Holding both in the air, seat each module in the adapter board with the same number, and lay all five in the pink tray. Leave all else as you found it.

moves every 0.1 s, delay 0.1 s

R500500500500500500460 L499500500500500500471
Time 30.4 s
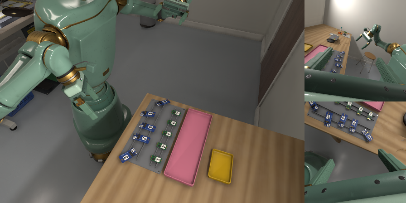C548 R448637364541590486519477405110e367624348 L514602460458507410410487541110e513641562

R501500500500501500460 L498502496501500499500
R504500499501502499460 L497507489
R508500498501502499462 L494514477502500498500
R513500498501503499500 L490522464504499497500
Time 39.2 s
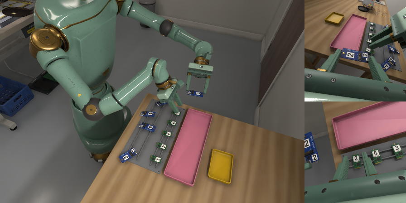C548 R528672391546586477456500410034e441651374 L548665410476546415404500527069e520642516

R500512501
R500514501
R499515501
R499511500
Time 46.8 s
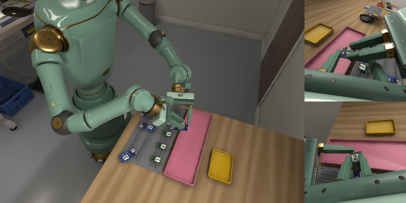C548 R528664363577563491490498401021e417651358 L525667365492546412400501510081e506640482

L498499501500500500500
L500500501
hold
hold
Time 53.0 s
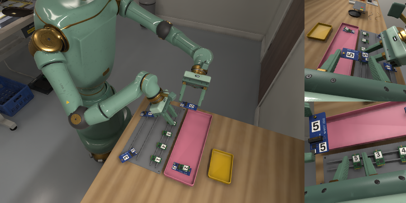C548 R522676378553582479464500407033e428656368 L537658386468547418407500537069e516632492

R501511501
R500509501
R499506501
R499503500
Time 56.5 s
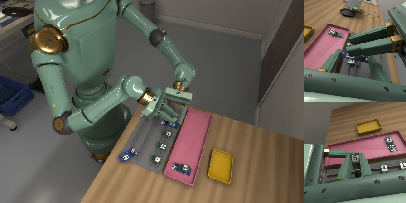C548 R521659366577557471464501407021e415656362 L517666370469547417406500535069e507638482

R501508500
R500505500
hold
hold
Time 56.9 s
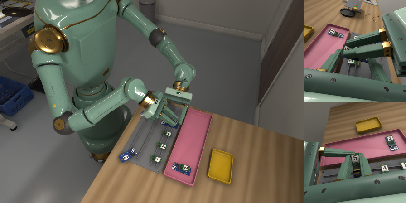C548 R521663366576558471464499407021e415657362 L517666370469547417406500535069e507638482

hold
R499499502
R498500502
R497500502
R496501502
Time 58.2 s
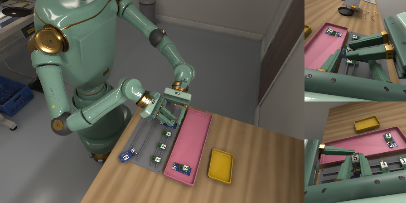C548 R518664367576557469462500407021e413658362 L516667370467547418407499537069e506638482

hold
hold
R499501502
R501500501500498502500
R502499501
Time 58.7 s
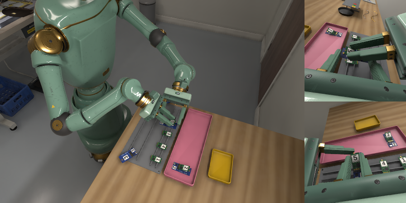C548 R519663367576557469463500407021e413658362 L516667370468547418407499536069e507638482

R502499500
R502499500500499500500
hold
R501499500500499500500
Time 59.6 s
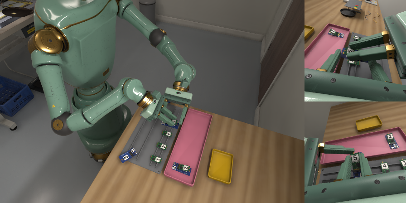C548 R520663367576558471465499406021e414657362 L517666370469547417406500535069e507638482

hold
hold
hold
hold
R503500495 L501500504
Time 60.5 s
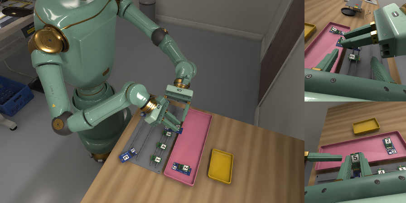C548 R526664357576558470463500407021e416655360 L520666376469547417406500535081e511640489

R519507465501502499500e511495501 L518487536e516504534
R519511466 L520482539
R517515469500502499500 L520481537
R511515479 L515484528499501500500
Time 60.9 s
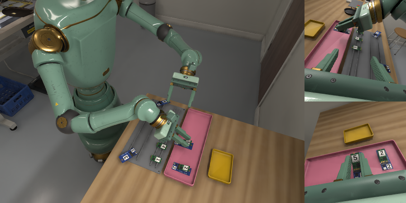C548 R534669343575558469461501408021e421652361 L528659392470547417406500534081e518640504

R505513490501501499500 L509489518
R501507497 L504494508
hold
hold
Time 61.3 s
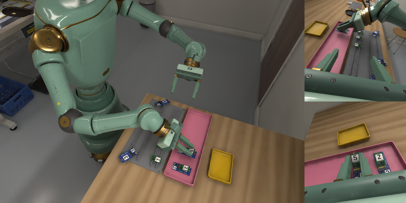C548 R535673340576558469461503408021e422653362 L531656396469546417406500535081e520639508

hold
R499505500499500500500
R499510500
R500511500
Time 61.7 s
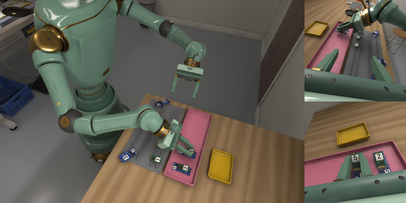C548 R535675340576557469461502408021e422653362 L531656396469546417406500535081e520639508

R500510500
R499507501
R499504501500500500512
hold
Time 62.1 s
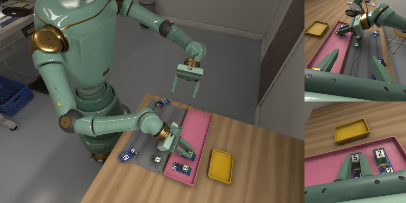C548 R535679340576558469461502408032e422655363 L531656396469546417406500535081e520639507

hold
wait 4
R499495500
R499491500
R497489499503504501500
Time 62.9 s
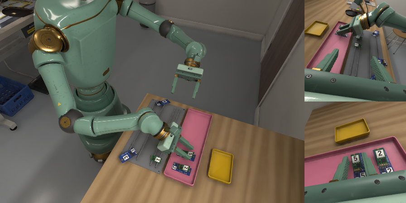C548 R535677340576557469461502408033e422654362 L531656396469546417406500535081e519639507

R494490499506508502500
R489491498508512502500
R484491497510515503500
R481493497511516504500e502504504
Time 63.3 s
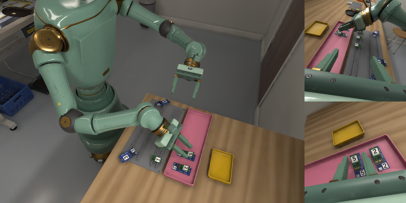C548 R529673339567565463443512419033e422654362 L531656396469546417406500535081e519639507

R481494497511516504508
R480496498511516503500
R479496497510516503500
R478497497511516504500
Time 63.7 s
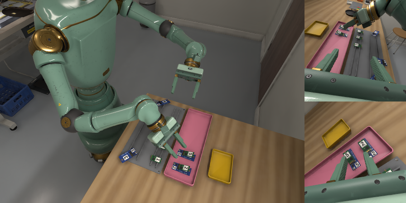C548 R521671338555573460425521437041e423655364 L531656396469546417406500535081e520639507

R478498498511516504500
R479498498511516504500
R479498498511515504500
R479499498511515504500
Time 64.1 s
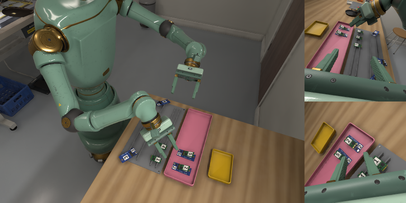C548 R513670337543581461413525457041e423655364 L531656396469546417406500535081e520639507

R478500498511516504500
R478499498511516504500e504503505
R478499498511516504500
R478500499511516504500
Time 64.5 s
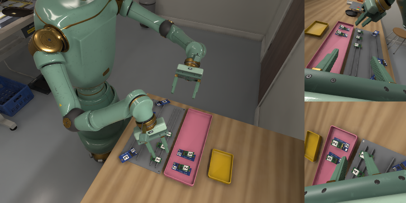C548 R502670336529590467404526486041e425656366 L531656396469546417406500535081e520639507

R479500499511516504500
R478500499511516504500
R479500499511516503500e492491488
R478501500511516504500e483482477
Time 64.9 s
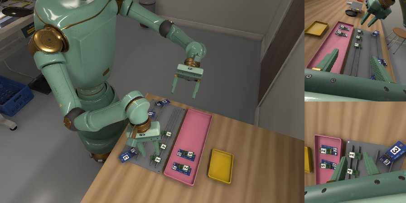C548 R495670335520595475403523509041e424655364 L531656396469546417406500535081e520639507

R478501499512516504500e479476473
R478500500512516504500e478474475
R478500500512516504500e478474478
R478501500512516503500e480479483
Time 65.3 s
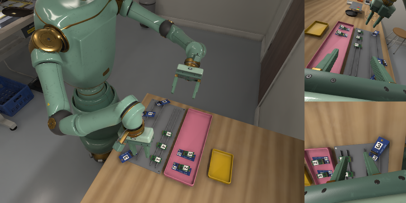C548 R486670335510599487407514535041e415645354 L531656396469546417406500535081e520639508

R478501500512516503500e483485488
R479502500512516503500
R480502500512516503500
R480502500511515504500
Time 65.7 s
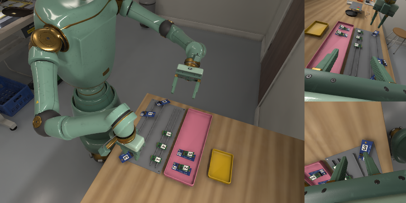C548 R477671335505600502418503558041e407640349 L531656396469546417406500535081e519639507

R480503500511515504500
R481505500511516503500
R484507501511515503500
R489506501509513503500
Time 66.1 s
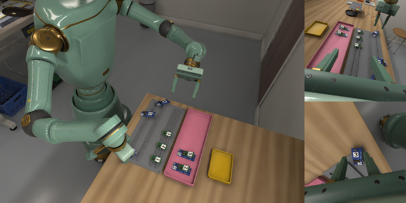C548 R468674335502598519436487576041e401637347 L531656396469546417406500535081e519639507

R494505501507510502500
R498503501504505501500
hold
hold
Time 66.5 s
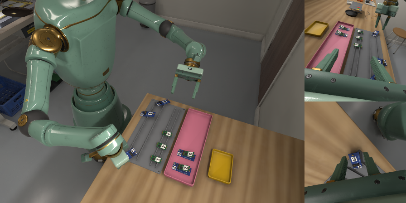C548 R467675335502597524442482579041e400637347 L531656396469546417406500535081e519639507

R500499501500500500500
hold
R499500500
R499505500
R499510500499500500500
R500511500
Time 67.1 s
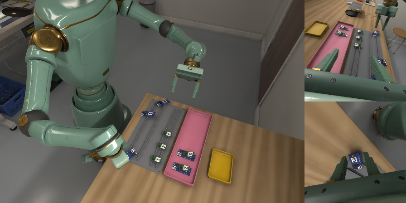C548 R467678335502597523442482579041e400638348 L531656396469546417406500535081e519639507

R500510500499500500500
R499507499
R499504500
hold
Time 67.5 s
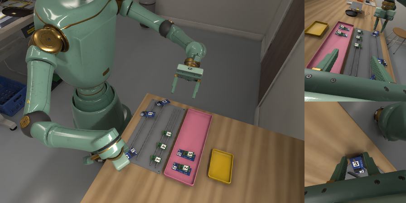C548 R467681335502597523442483580041e400640348 L531656396469546417406500535081e519639507

hold
R500499500500500500476
hold
hold
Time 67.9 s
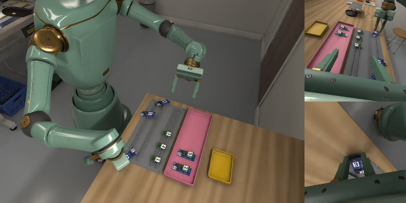C548 R467681335502597523442482580029e400640348 L531656396469546417406500535081e519639507

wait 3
R499495501
R499491501500499499500
R500489501500495499500
R502489503501490499500e507499500
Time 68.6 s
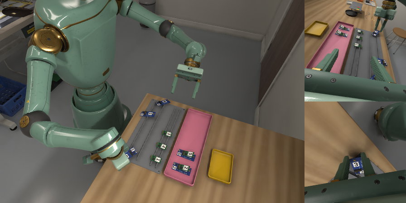C548 R467679335502597523441483579029e400638348 L531656396469546417406500535081e519639507

R505489507501485499500
R507490510501482499500
R509490512501481498500
R511492513501481498500e513493499
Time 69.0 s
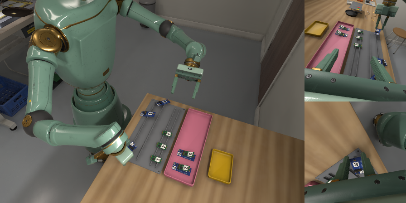C548 R470675338498597524424483562029e405637348 L531656396469546417406500535081e519639507

R511494513502481498500e513491499
R511495513502481498500e513491499
R511495513501481498500e513493500
R511496513501481498500e514493501
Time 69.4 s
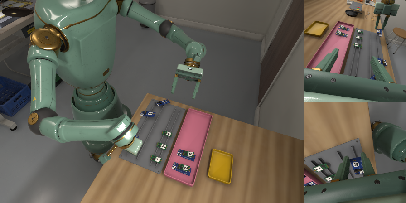C548 R475672344493597525407484534029e410634348 L531656396469546417406500535081e520639508

R511496513502481498500e514493502
R511497513502481498500e514493502
R511497514501481498500e514494502
R511497514501481498500e514494503
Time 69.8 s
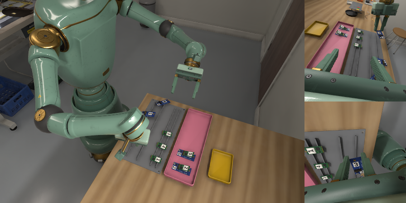C548 R480671349489596525401486509029e417631348 L531656396469546417406500535081e520639507

R511498513501481498500e515494503
R511499513501481498500e515494504
R512499513501481498500e515496505
R512498513502482498500e515496506
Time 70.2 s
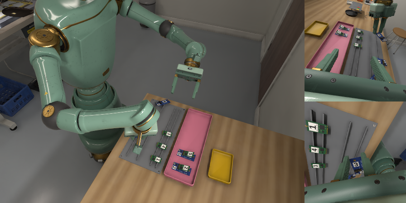C548 R486670355483596522403489477029e424628350 L531656396469546417406500535081e520639508

R511499513502481498500e515496506
R511500513501481498500e515498507
R511501513501481498500e515497507
R512501513501481498500e515497507
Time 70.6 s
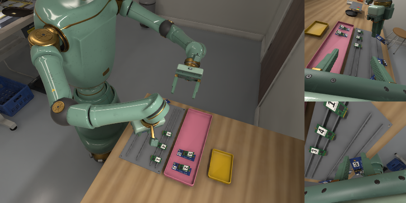C548 R490671360480596520412491453029e430627353 L531656396469546417406500535081e519639507

R512501512501481498500e515499508
R511502512501481497500e514498507
R511503513502481497500
R511504512502481498500 L499499501
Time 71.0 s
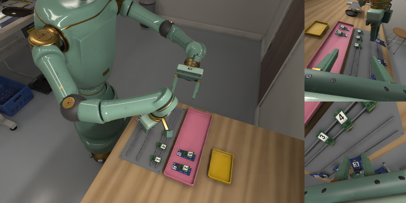C548 R496672365478596516429495430029e436626357 L531656396469546417406500535081e520639507

R511507511501481498500
R510509510501481498500e511503510
R505508507501484498500
R502505503501488498500
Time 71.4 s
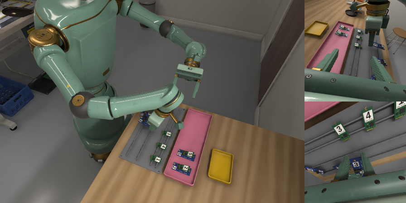C548 R500675370476596511452498413029e441628361 L531656397469546417406500535081e519639508

R500503501500493499500
hold
hold
hold
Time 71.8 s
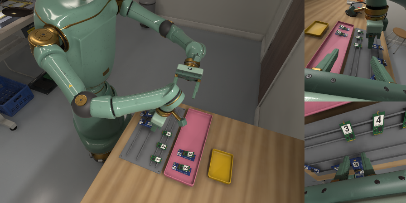C548 R500676370476597510460499409029e441629361 L531656397469546417406500535081e519639508

hold
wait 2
R499499499
hold
hold
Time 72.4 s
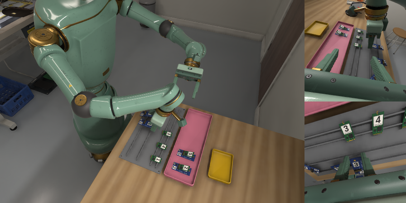C548 R500676370476597510459499409029e441629361 L531656397469546417406500535081e519639508

hold
R500505501
R500510501
R500512501
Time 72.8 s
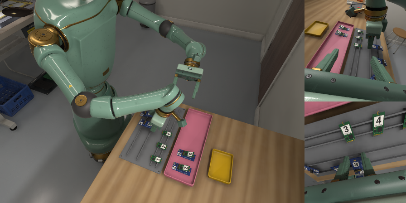C548 R500678370476597510459499409029e441630362 L531656397469546417406500535081e519639508

R500509500
R499506500
R500503501501500500512
R500501501
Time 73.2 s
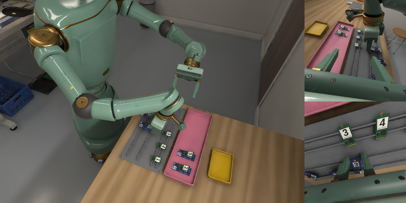C548 R500681370476596510459499409041e441633362 L531656397469546417406500535081e519639508

hold
hold
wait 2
R499495500 L495501498
R499491500499500499500 L489502495
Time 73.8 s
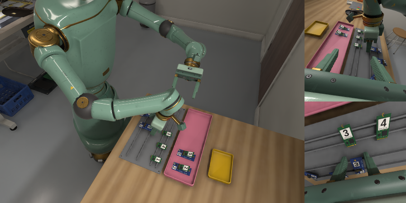C548 R500680370476597510459500409041e441632362 L530657396469546417406500535081e519639508

R501489500498499496500 L481504490501501500500
R502489499497499492500 L476507487
R503487496496499488500 L473508485500501500500
R504484495495499485500 L472509485
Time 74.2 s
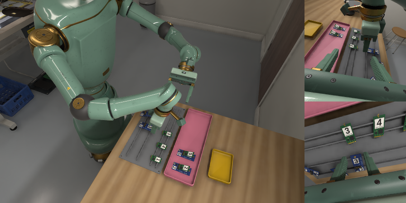C548 R502676369487599506461500408041e437632359 L521660391468547418407500537081e517641504

R507483492494498484500 L472509485500501500500
R508485489494498484492 L472510485
R510490486494499484500 L473510485500501500500
R511495484494499484500 L473510486
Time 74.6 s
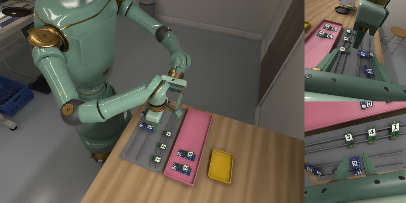C548 R505670365510599497463501407033e430635356 L509664384466547418407500538081e514644499

R511500483494498484500 L473511486
R510505484494498484500 L473513486500501500500
R509510486493499483500 L475516487
R508512489493499484500 L479517488500501500500
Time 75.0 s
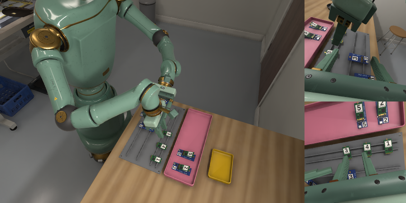C548 R510673357536592487466500406033e423643356 L497671378465547419408500539081e509647494

R505509494495498486500 L485515493
R503506497496498489500 L492511497
R501503500497499493500 L497506499
hold
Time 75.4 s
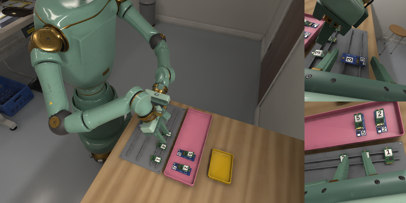C548 R511675356548586483468500405033e416648356 L494675376465547419408500540081e506650492

hold
L500499501
L500500501
L500505501500501500500
L499510500
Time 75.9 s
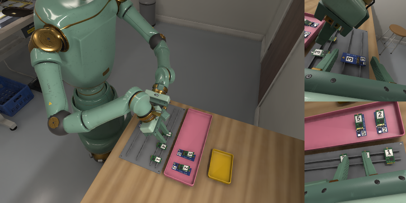C548 R511675356549586483468500405033e416648356 L494677376464547419408500540081e506650492

L499510500
L499509500500501499500
L499506501
L500504501
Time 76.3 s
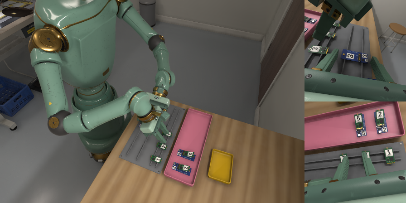C548 R511675356549586483468500405033e416648356 L494680376464547420409500541081e505651491

hold
hold
L499499500
L499499500500500500476
hold
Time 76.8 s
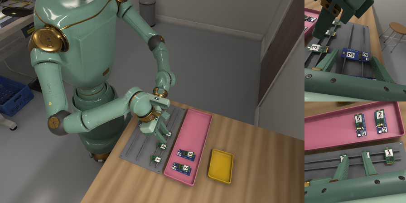C548 R511675356549586483468500405033e416648356 L494681376464547420409500541080e505652491

hold
hold
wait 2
L500495500
L500490500
